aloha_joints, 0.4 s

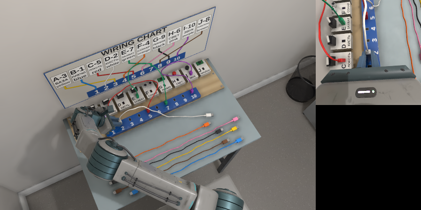R joints -47 69 -32 78 -2 56 120, 597 152 62, 1 -58 -81, -100 -1 0, 14. Torso joints 590. Base. Camera 41 237 1358, 39 -20 -90, -44 -90 1
[-0.812, 1.201, -0.551, 1.355, -0.035, 0.972, 2.096, 0.12, 0.590, 0.000, 0.000, 0.000]

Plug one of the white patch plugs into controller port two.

[-0.804, 1.233, -0.544, 1.338, -0.028, 0.957, 2.103, 0.00, 0.590, 0.000, 0.000, 0.000]
